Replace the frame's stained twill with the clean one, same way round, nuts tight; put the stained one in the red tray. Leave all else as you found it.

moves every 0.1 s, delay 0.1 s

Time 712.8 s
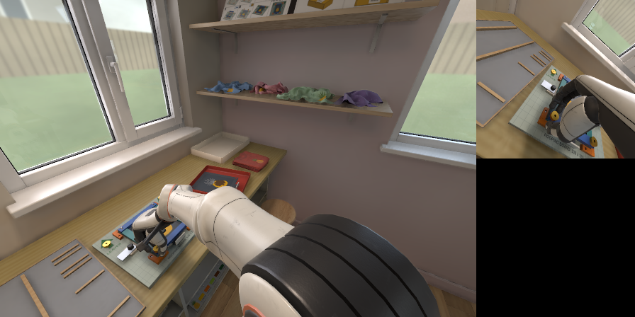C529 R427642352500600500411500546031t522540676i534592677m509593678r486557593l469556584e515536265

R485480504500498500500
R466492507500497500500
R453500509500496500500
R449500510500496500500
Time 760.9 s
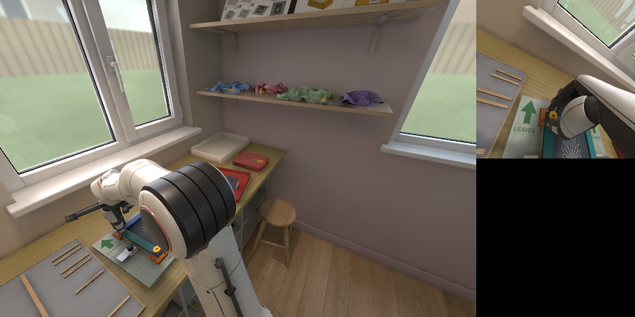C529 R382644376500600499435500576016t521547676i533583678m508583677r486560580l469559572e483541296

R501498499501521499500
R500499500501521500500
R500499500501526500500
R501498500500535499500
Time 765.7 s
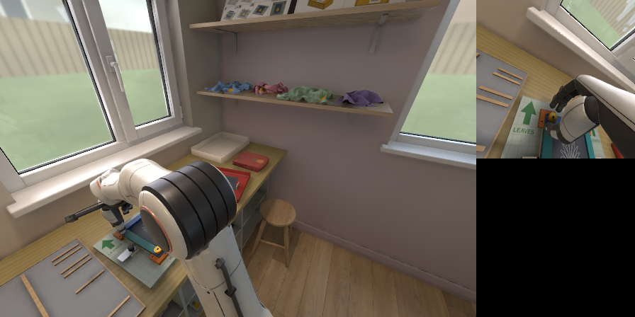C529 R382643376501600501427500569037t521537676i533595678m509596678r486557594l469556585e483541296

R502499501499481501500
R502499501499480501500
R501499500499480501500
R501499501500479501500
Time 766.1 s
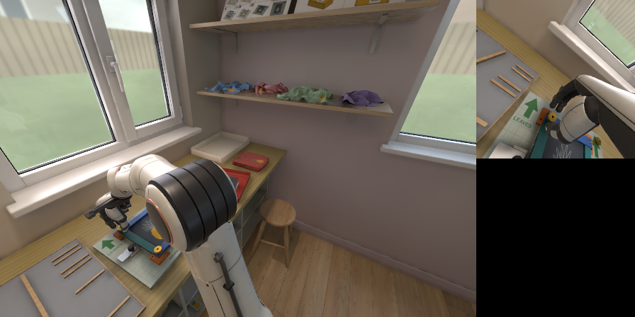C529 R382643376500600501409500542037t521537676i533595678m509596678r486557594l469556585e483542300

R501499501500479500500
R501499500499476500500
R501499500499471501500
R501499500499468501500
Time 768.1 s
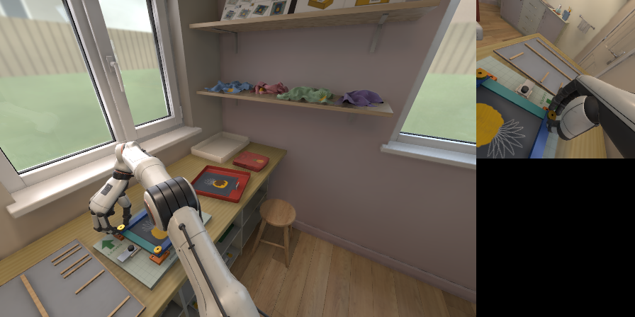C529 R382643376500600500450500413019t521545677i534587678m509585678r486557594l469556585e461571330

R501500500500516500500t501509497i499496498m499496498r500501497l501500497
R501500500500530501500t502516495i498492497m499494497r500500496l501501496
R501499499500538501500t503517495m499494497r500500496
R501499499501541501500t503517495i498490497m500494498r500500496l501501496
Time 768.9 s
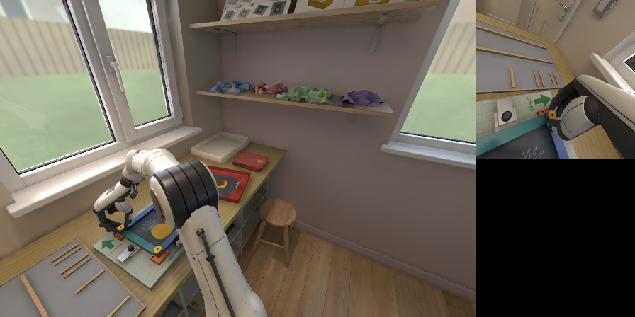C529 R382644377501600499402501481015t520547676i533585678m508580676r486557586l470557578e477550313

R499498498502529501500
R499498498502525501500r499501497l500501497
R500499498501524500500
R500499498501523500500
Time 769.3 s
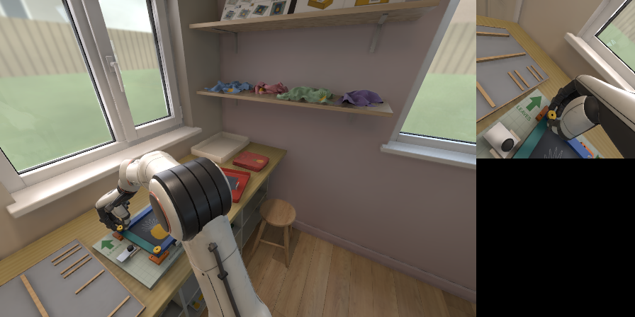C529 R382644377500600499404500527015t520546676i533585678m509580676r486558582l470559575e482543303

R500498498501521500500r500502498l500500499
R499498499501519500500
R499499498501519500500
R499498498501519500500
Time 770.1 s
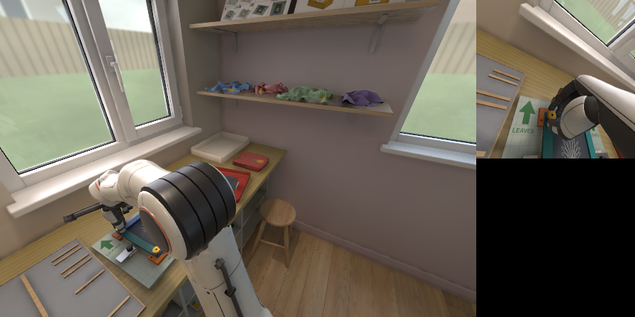C529 R383644376500600500441500581015t520547676i533585678m509580676r486560579l469559572e482541295

R499499499501521499500
R499499500501527500500
R499499500500535500500
R499499500500541499500
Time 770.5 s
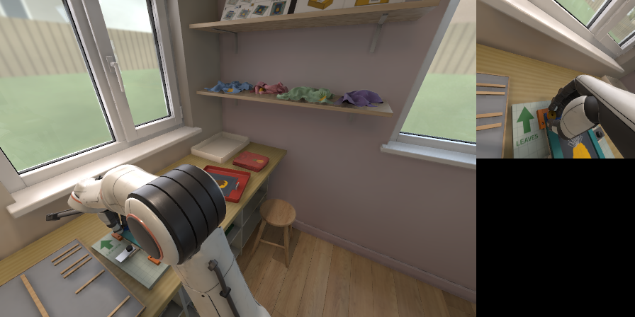C529 R383644376499600500469500595015t520547676i533585678m509580677r485561579l469559572e479542294

R499499501501544498500
R499499501501545498500
R500499500500545499500
R501499500500544499500t507517495i498489497r500501500
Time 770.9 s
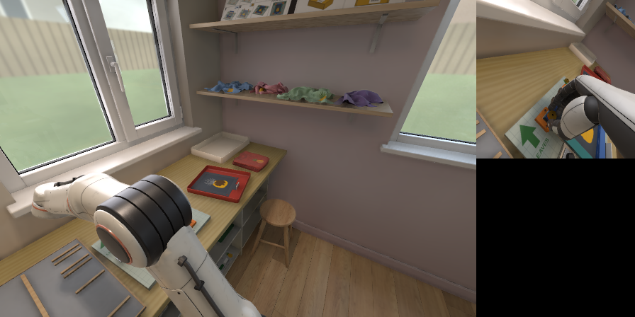C529 R382643377500600500532500595015t520548676i534586678m508581677r485561579l469559572e465549298

R501499500500541499500
R501499501499538499500
R502499501499535499500
R502500501499522499500
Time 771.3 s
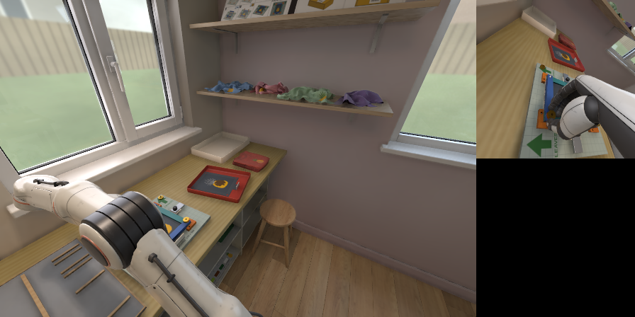C529 R382643376500600500585500553015t522547676i534586678m509580677r486561579l469559572e447568308

R502500501499508500500
hold
hold
Rt502510497i498494498m500498499
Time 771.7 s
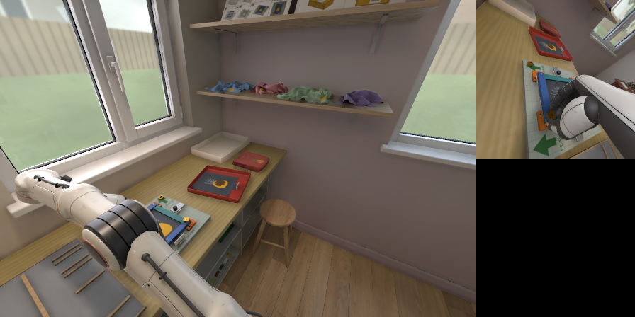C529 R382643376500600500591500541015t522547676i534586678m509580677r486561579l469559572e445571310

R502499501t500501500i500499500m500499500
R502499500500501500500t500499500i500501500m500501500
Rt500499500i500502500m500502500
R501499500t501499500i500503500m500503500
Rt501498500i500503500m500503500
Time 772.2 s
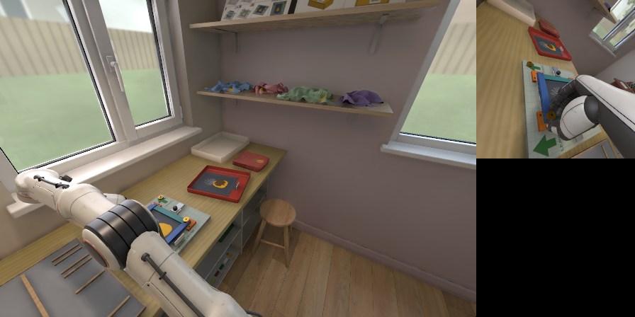C529 R382643376500600500591500541019t522544677i534587678m509581677r486561579l469559572e445571310

Rt500493500i500508500m500511501r500499502l500499502
Rt500491500m500512501r500499506l500499505
Rt499495500r500498505l501498504
Rt500499500m500504500r500497509l501498507
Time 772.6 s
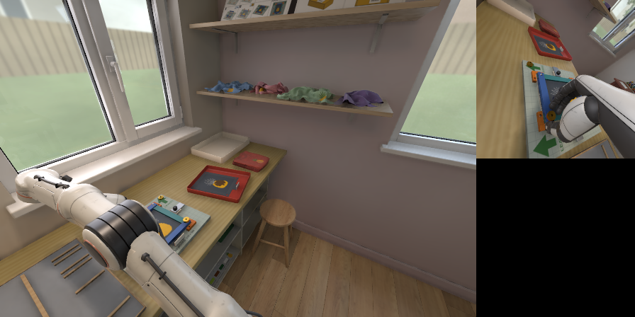C529 R382643376500600500591500541036t522536677i534595678m509593678r486560583l468558576e445571310

Rm500502500r500499505l501498506
Rr500501505l500501504
Rr500500503l501500502
Rl501500502
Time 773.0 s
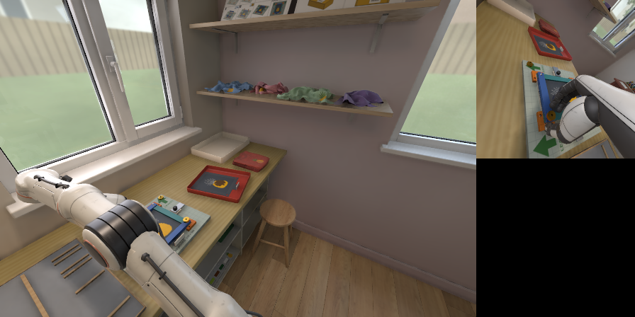C529 R382643376500600500591500541038t522537677i534596678m509596678r486558590l469556582e445571310

R502498500500497500500r500499502
R501498500500492500500r500499502l501499501
R501498500500483500500l500499501
R501498500500472500500
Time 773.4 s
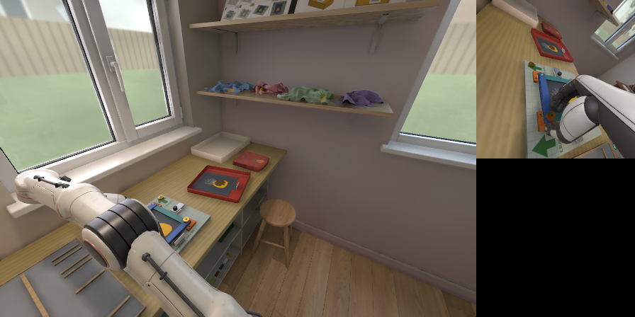C529 R382643376501600500589500546038t522537677i534596678m509596678r486558593l470556584e446570309

R501498499500464501500
R501498499500461501500
R502498499500459501500l501500500
R502498499500458501500
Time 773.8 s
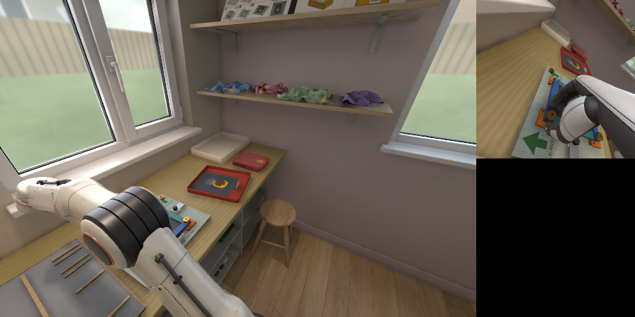C529 R382643376501600500556500583038t522537677i534596678m509596678r486557594l469555585e457556301

R502498499500457502500
R501498500500456502500
R502497500501460502500
R502498500501468502500
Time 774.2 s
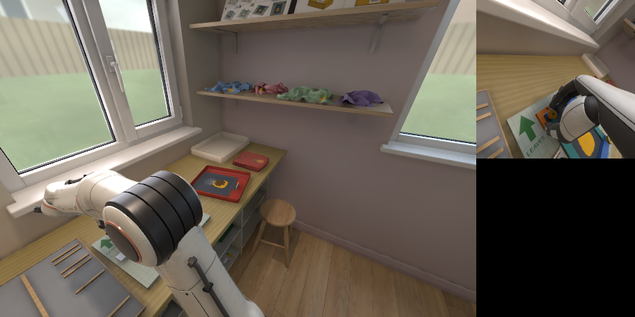C529 R382643376501600500486501599038t522537677i534596678m509596678r486557594l470555585e476543295

R502498500500471501500
R502498500500472501500
R502498501500476502500
R502498501500480502500
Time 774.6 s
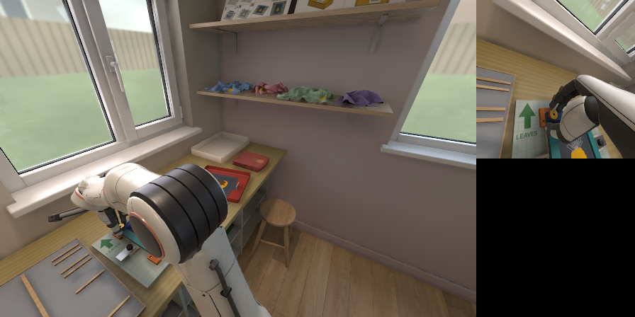C529 R382643376501600500445500583038t522537677i534596678m509596678r486557594l470555585e482541295

R502498501500481501500
R502498501500481501500
R501499501499481501500
R502499501499481501500
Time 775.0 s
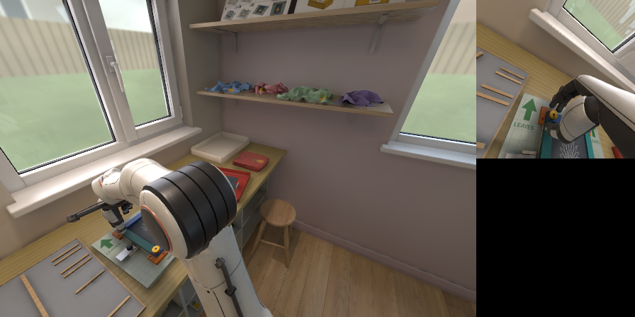C529 R382643376501600501423500564038t522537677i534596678m509596678r486557594l470555585e484541297

R502499501499480501500
R501499501500480501500
R501499500500480501500
R501499500499480500500
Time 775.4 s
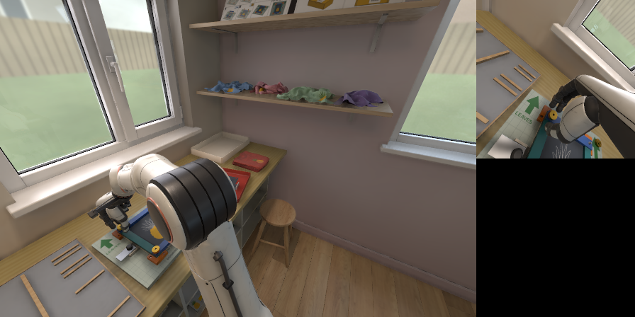C529 R382643376500600501407500538038t522537677i534596678m509596678r486557594l470555585e483542301

R501498501499479500500
R501499500499474501500
R501499500499469501500
R501500500499466500500
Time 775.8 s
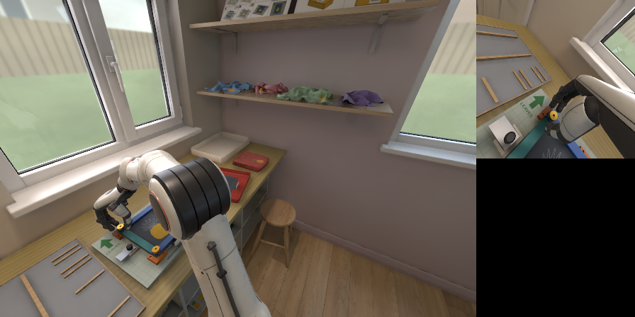C529 R382643376500600501400500502038t522537677i534596678m509596678r486557594l470555585e479546308

R501500501499463500500
R501499500498460500500
R501500500498459500500
R501500500498460499500
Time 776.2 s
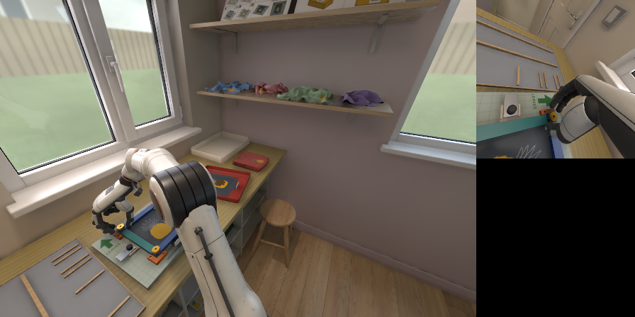C529 R382643376499600501416500446038t522537677i534596678m509596678r486557594l470555585e470558322

R501500500499461499500
R501500500499472499500
R501501500498488498500
hold
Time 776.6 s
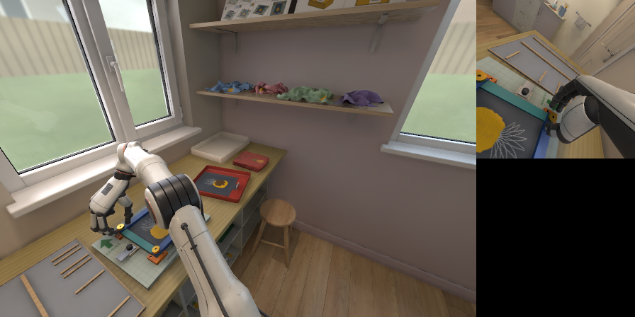C529 R382643376498600501450500413038t522537677i534596678m509596678r486557594l470555585e462570330

hold
Rt500501500i499498500
R500500500t500507500i499492500m500494500
R499501501t500512500i500487500m500488500
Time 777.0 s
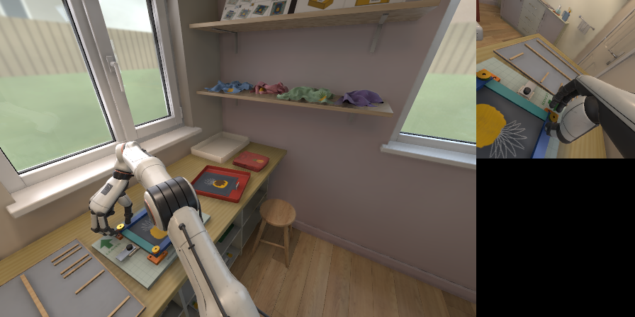C529 R382643376500600499450499413037t522537677i534594678m509596678r486557594l470555585e461571330

Rt500512500i500493500m500488500
Rt499505500i500494500m500495500
Rt500503499i500496499
R501501499500502500500t500510496i499493497m500495497r500501497l500501498
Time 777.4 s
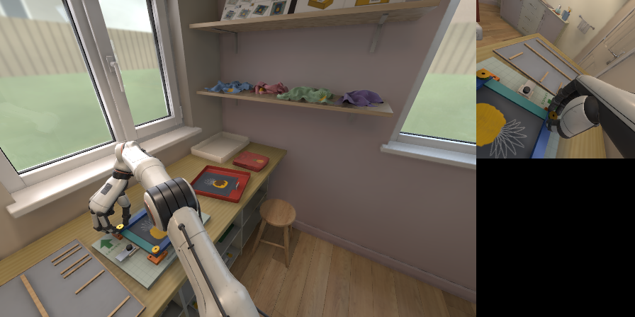C529 R382643377500600500450500413019t522546678i534585679m509586679r486557594l470555585e461572331

R501501499500515500500t501517494i498491497m500492496r500500496l501500496
R501500500500529501500t501520494i498491497m500491496r500500496l501501496
R501499500500537501500t503519494r500500496l501501496
R501499500501541501500r500500496l501501496
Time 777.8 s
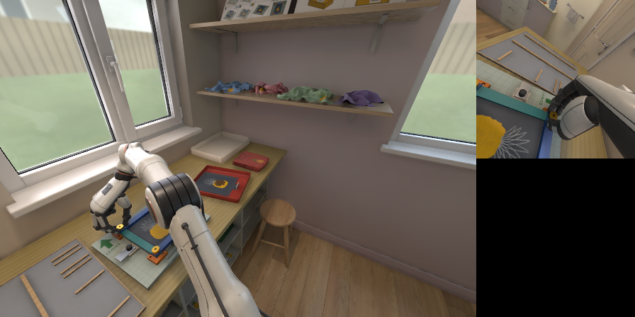C529 R382643376501600499432500426016t521547676i534583678m509585678r486557590l470556581e465565327

R501499500502543501500r500501496
R502499500502541501500r500501496l500501497
R502499500502539501500r500501496l500501497
R501499500502536501500
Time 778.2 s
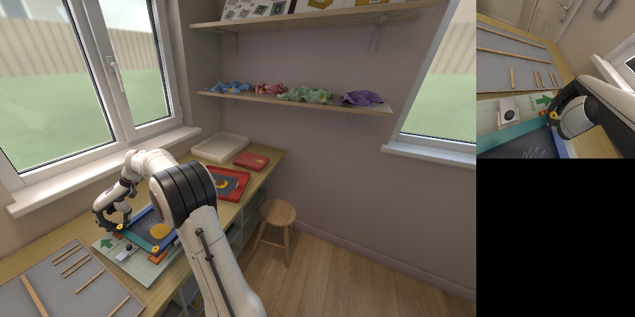C529 R382644377501600499401501486016t521547676i534583678m509585678r486558585l470558576e478548311

R501498499502530501500r499501496l500501497
R501499499502525501500
R501499499501524500500
R501498500501523500500r500502499l500501499
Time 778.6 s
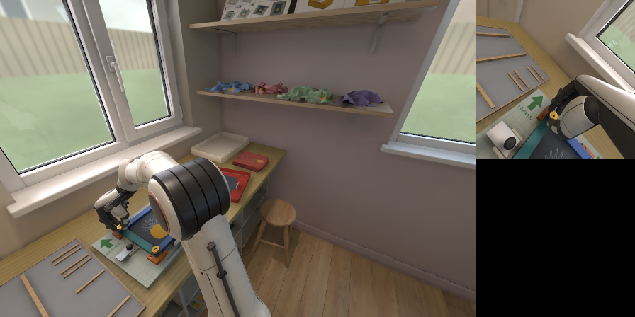C529 R382644377500600499403500526016t521547676i534582678m509585678r486559581l469559573e481544304

R501499499501521500500
R501499499501520500500
R501498499501519500500
R501499499501518500500
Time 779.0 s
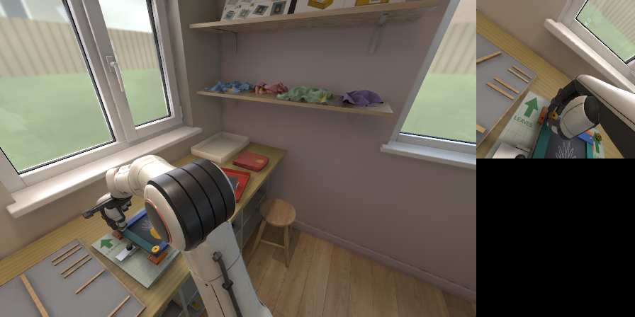C529 R382644377500600499419500559016t521547676i534583678m509586678r486560580l469560572e483541297

R501499499501519499500
R501499499501520499500
R501499499501521499500
R501499499500521499500
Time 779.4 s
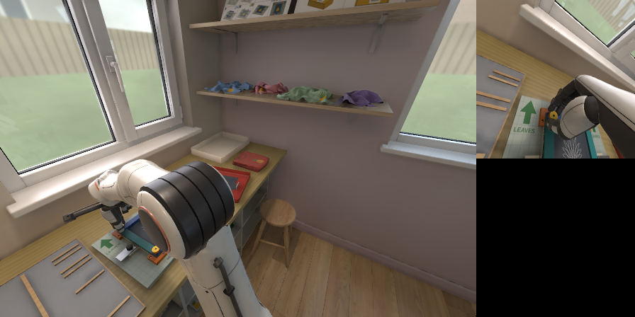C529 R382644377499600500440500580016t521547676i534583678m509586678r486560580l469560572e482541295

R501499500500521499500t504517495m499491496r499501499
R501499500501525499500
R501499500501534499500
R501499500500541499500
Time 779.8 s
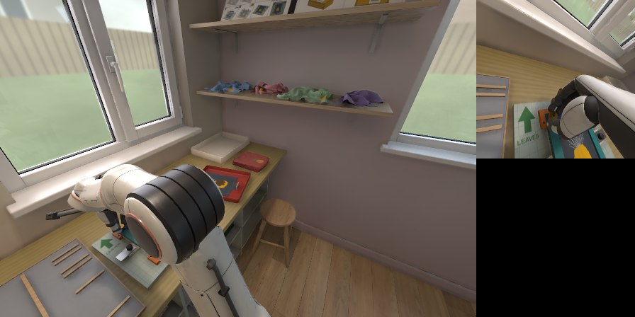C529 R382644377499600500467500595016t522547676i534583678m508585677r485561579l469560572e478542295

R501499500500543498500
R501499500500545498500
R501499500500544499500
R502499499500542499500
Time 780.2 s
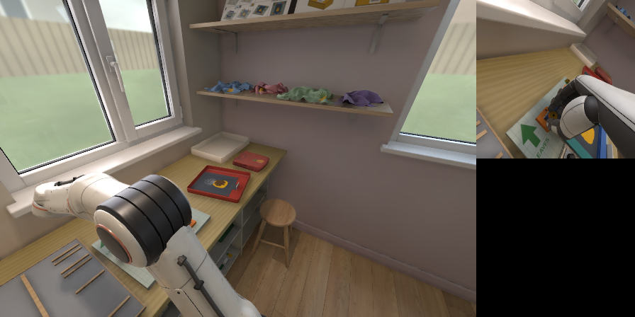C529 R382644377499600500531500595016t522547676i534583678m508585677r485561579l469560572e465550298

R503499499499540498500
R502499499499537498500
R501499500499534499500
R501500500499525500500
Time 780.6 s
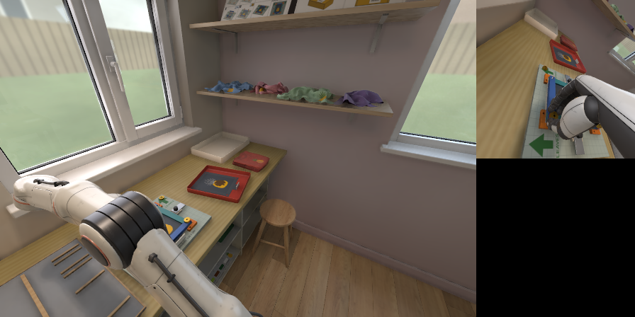C529 R382643377500600501580499560014t522548676i534581677m508587678r485561579l469560572e450564306

R501500500499511500500
Rt502516495m500489495
hold
Rt502515496i498494498m500489496
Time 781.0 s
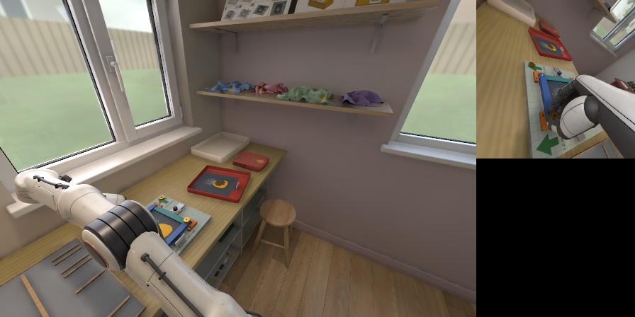C529 R382644377500600501591500541014t523548676i534581677m508587678r485561579l469560572e444572310

Rt501507498i499497499m500495498
Rt500500499i501500500m500501500
Rt500499500i500501500m500501500
Rt500499500i500502500m500502500
R502499500t500498500i499503500m500502500
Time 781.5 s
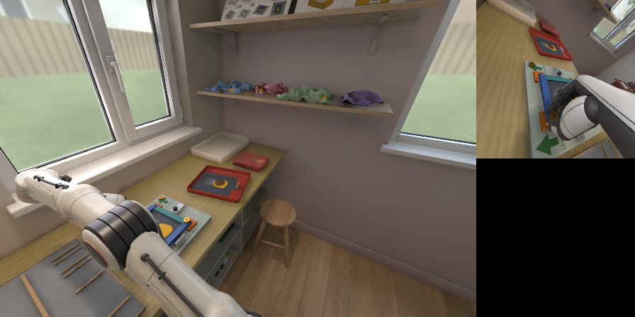C529 R382643377500600500591500541018t522546676i534583678m508589678r485561579l469560572e444572310

Rt500497500i500503500m500503500
Rt500491500i500513500m500508500r500499502l500500503
Rt499493500m501506500r500497509l501497507
Ri500508500r500498506l502495507
